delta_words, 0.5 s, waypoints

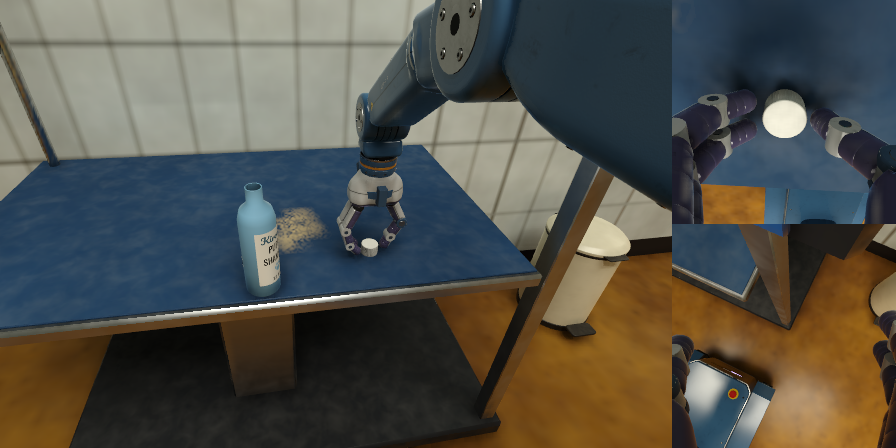R 548 134 475, -32 86 39, 79 2 62, 126, tips 0 -75 146, 12 74 147, -12 74 147. L 75 418 550, 0 100 -1, 98 0 20, 38, tips 0 28 145, 12 -27 146, -12 -27 146. Camera 441, 2 57 82, 100 -3 0

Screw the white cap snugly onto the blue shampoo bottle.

R right 0 tipaway 0 L right 0 tipaway 0 close 29t500487498i500511499m500511499
